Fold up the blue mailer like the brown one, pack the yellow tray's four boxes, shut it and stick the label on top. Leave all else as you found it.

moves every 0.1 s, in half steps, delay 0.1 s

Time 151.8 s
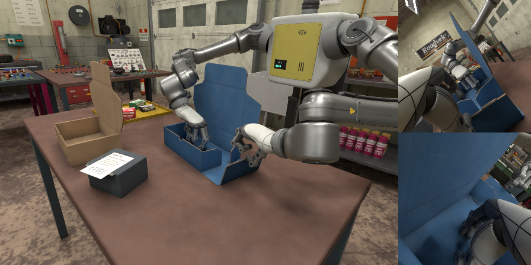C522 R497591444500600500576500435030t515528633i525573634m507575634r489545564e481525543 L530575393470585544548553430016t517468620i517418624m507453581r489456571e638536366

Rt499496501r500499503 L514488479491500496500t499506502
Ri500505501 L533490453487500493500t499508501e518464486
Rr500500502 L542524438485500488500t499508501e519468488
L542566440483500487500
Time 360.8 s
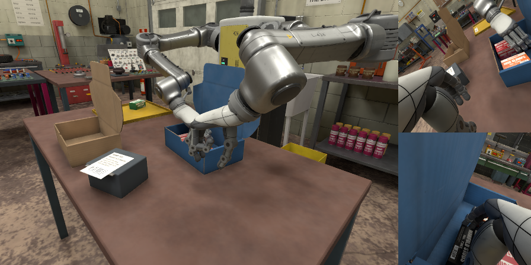C522 R501589449528595511557493418080t511502634i525598635m507598635r489598632e439507537 L505563364493600505584509446040t514477634i526422635m506421635r489457571e599498393

R501486502t500499500i500503500r500502500
R501464502t500501500i500501500
R501440502
R499418504e490450508
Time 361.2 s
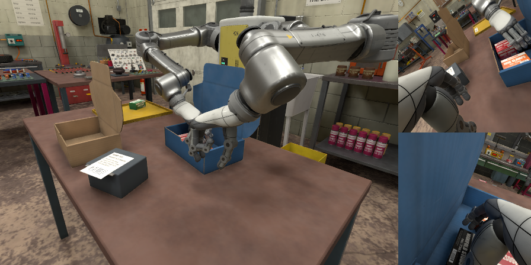C522 R501584449528595511557493418083t510501633i525600635m507600635r488600632e439505537 L505563364493600505584509446040t514477634i526422635m506421635r489457571e599498393

R501412504e492446506
R501422502e495454505
R501444502
hold
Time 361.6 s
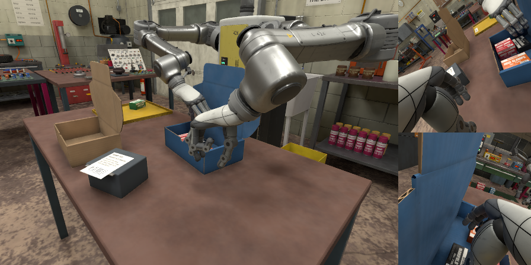C522 R501568449528595511557493418083t511501633i525600635m507600635r488600632e437494539 L505563364493600505584509446040t514477634i526422635m506421635r489457571e599498393

R501492502
hold
hold
R482494529498506500500t500498500i500502500m500503500r500503500
R461490558499512498500t499495500i500506500m500506500r500506500
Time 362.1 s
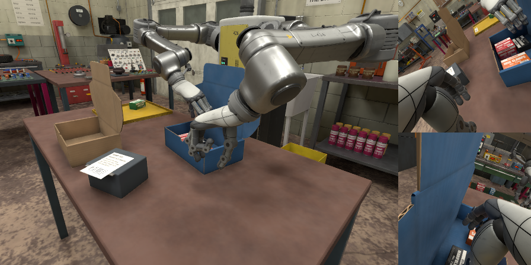C522 R501566449528595511557493418083t511501633i525600635m507600635r488600632e437492539 L505563364493600505584509446040t514477634i526422635m506421635r489457571e599498393

R439486588501518496500t499491500i500509500m500509500r500509500e456466592
R428484606501522496500t498490500m500510500r500509500e459454607
R425482611501526496500r500507500
R425484611501526496500i500503500
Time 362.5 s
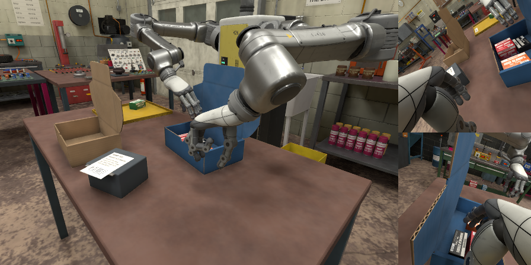C522 R490564465531595507546492412100t509493633i525609635m507609636r488609632e428484557 L505563364493600505584509446040t514477634i526422635m506421635r489457571e599498392

R425482609501524496500t500499500
R425484611503524497500e491476636
R423486610503524497500e501478634
R423488610503524497500e510482639
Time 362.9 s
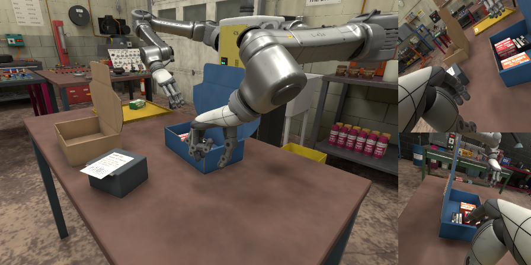C522 R474560488534594501529490405104t509490633i525612635m507612635r488613632e424477586 L505563364493600505584509446040t514477634i526422635m506421635r489457571e599498393

R425492611501524496500e519494637
R424498613501526496500e530502635
R422504612503526497500e538506629
R422510612503524497500e543512616
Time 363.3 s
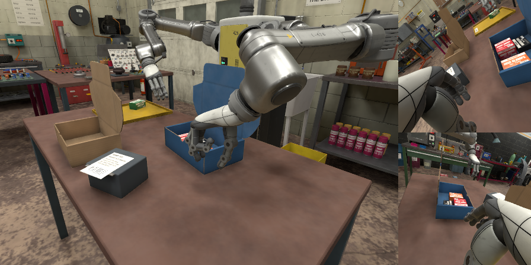C522 R457558510537593494510490401104t509490633i525612635m507612635r488613632e428475616 L505563364493600505584509446040t514477634i526422635m506421635r489457571e599498392

R423514609503524497500e546514604
R423520610503524497500e549516593
R423524610501524496500e551514585
R423526609501524496500e548514572
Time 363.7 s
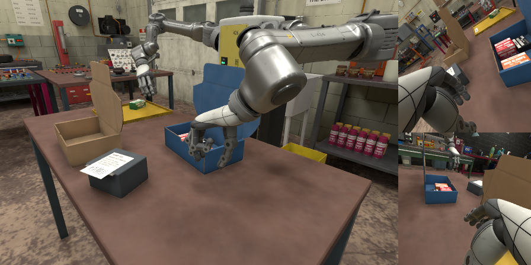C522 R441561533537592488492491401104t509490633i525612635m507612635r488613632e439477640 L505563364493600505584509446040t514477634i526422635m506421635r489457571e599498392

R423526609503524497500e543512558
R423526609503524497500e541506550
R423524609501524496500e535506540
R426524605501524496500e528506530
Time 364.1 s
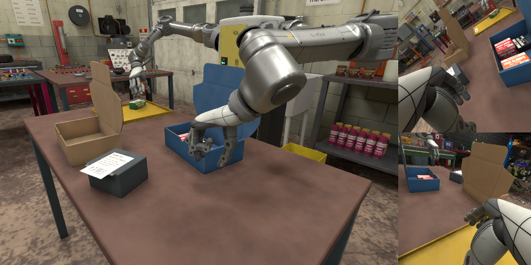C522 R425567555537591482474492404104t509490633i525612635m507612635r488613632e449480654 L505563364493600505584509446040t514477634i526422635m506421635r489457571e599498392

R438520592500520498500
R453516573502516499500
R473508541
hold
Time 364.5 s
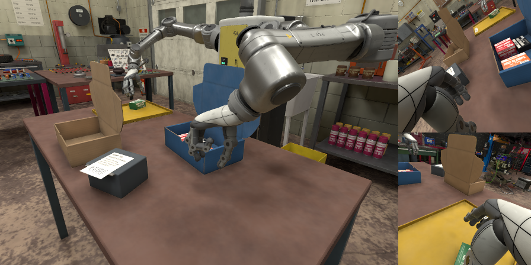C522 R412571574536590476460492409104t509490633i525612635m507613635r488613632e454481660 L505563364493600505584509446040t514477634i526422635m506421635r489457571e599499392

hold
hold
hold
R501500502
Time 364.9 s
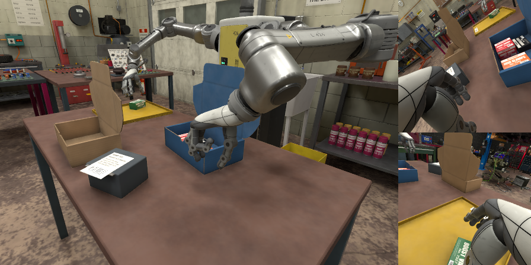C522 R410572576536590477459493409104t509490633i525612635m507613635r488613632e454481660 L505563364493600505584509446040t514477634i526422635m506421635r489457571e599499392

R501508502
R502520500500502500500
R502534500
R502548500
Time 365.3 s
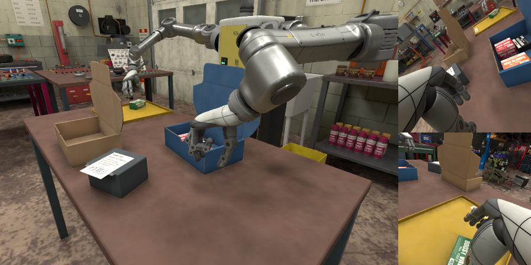C522 R410574576536590477458493409104t509490633i525612635m507613635r488613632e454482659 L505563364493600505584509446040t514477634i526422635m506421635r489457571e599499392

R501552502
R501544502
R501528502500500502500
hold
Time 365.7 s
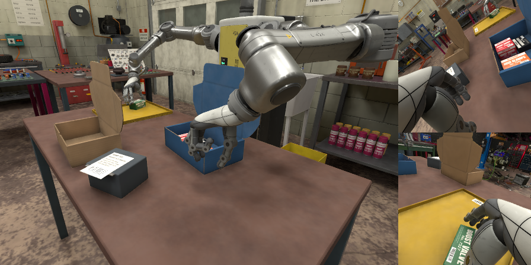C522 R410584576536590477458493409104t509490633i525612635m507613635r488613632e451488658 L505563364493600505584509446040t514477634i526422635m506421635r489457571e599499392

R502500500
hold
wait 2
Rt501504501i500497501m500498500r500498500
Rt501508501i500494501m500495500r500495500
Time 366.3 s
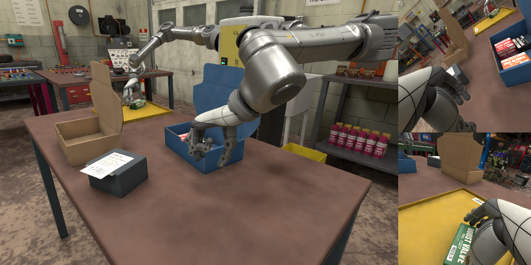C522 R410585576536590477458493409104t509490633i525612635m507612635r488613632e451488658 L505563364493600505584509446040t514477634i526422635m506421635r489457571e599499392

hold
Rm500495500r500496500
Rt501503500i500498499m500495500r500496500
Rt501504500i500497500m500495500r500496500
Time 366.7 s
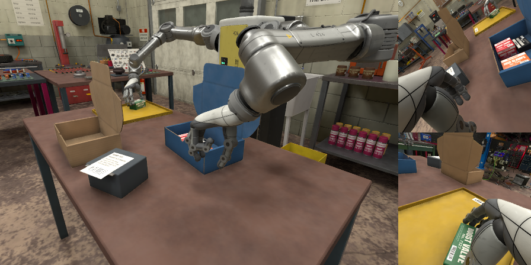C522 R410585576536590477458493409093t510498634i525606636m507607635r488608632e451488658 L505563364493600505584509446040t514477634i526422635m506421635r489457571e599499392

Ri500497500m500495500r500496500
Rt500499500i500496500m500495500r500496500
Rt500503500i500499500m500499500r500495500
Rt500510501i500497501m500499500
Rt501518501i500495501m500499500
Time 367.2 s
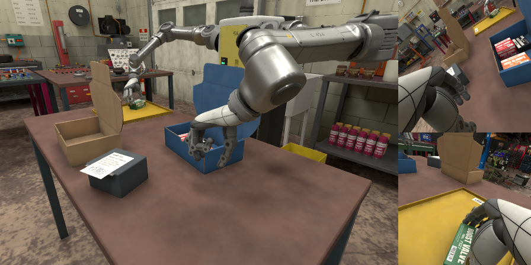C522 R410585576536590477458493409088t510498634i525603636m507602635r489601632e451488658 L505563364493600505584509446040t514477634i526422635m506421635r489457571e599499392

Rt501517501i500494501m500497500
Rt500516501i500493501m500496500
Rt500514501m500495500
R502494500t500514501
R502468500t500514500e504478501
R502434500t500514500m500496500e513462507
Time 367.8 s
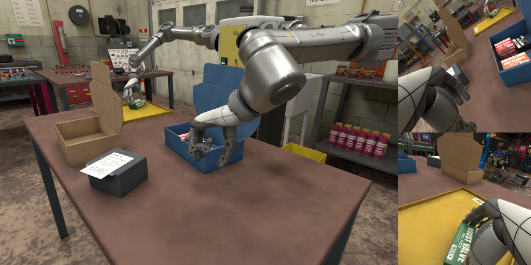C522 R410585576536590477458493409085t510501634i525603636m507603635r488602631e451488658 L505563364493600505584509446040t514477634i526422635m506421635r489457571e599498392

R508402492t500514500e520452511
R518392476500496500500t500514501e520452509
R537416441500488500500t500514501
R556452409500482500500t500514501
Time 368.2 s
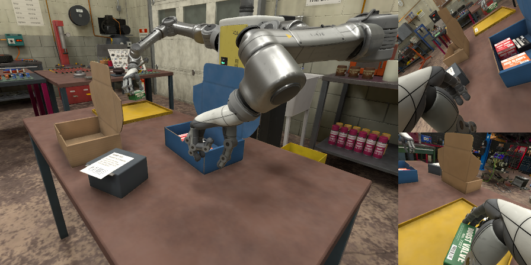C522 R412568573536591477459493409085t511501634i525603636m507603635r488602631e455478660 L505563364493600505584509446040t514477634i526422635m506421635r489457571e599498392

R567476391498480500500t500514500
R569480390498478500500t500514500e453502451
R571482392498478500500t500514500e447498439
R571480392498478500500t500514501
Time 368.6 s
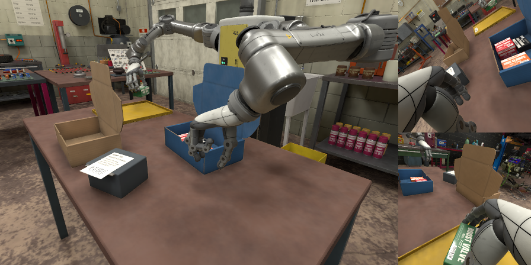C522 R425560553539590482472493404085t511501634i525603636m507603635r488602631e449477654 L505563364493600505584508446040t514477634i526422635m506421635r489457571e599498392

R571480392500478500500t500514501
R571480392500478500500t500514501
R571482392498480500500t499514500e444498401
R571482392498480500500t499514500e448494394
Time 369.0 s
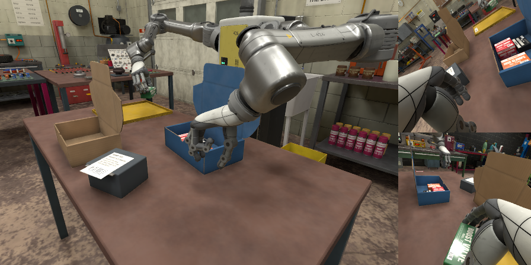C522 R439557530541590490488494401085t511501634i525603636m507603635r488602631e437477638 L505563364493600505584508446040t514477634i526422635m506421635r489457571e599498392

R571482392498478501500t499514500e453494383
R571482392498478501500t499514500e460496379
R569480391498480500500t499514500e469498379
R569480391498480500500t499514501e476502372
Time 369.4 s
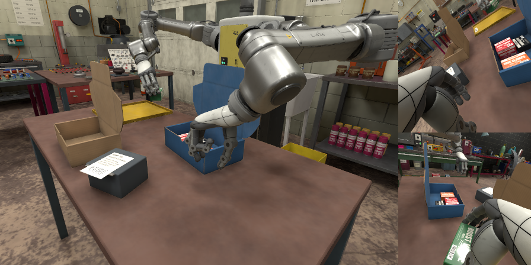C522 R454553507542591496504494400085t511501634i525603636m507603635r488602631e428475614 L505563364493600505584508446040t514477634i526422635m506421635r489457571e599498392

R570482394498480500500t499514501e485504372
R572484394498480500500t499514501e493508372
R576490395498478501500t499514500i499493500e501516372
R579494398498478501500t499514500e510524371
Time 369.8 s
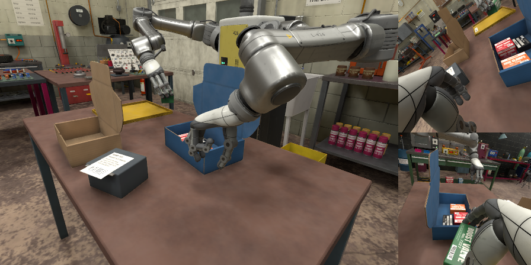C522 R469550484543590503519494402085t511501634i525603636m507603635r488602631e424475587 L505563364493600505584508446040t514477634i526422635m506421635r489457571e599498392

R583500401498480500500t499514500e518532372
R586506406498480500500t499514501r501497500e528532373
R591512409496480499500t499515501
R594516412496480499500t499515501
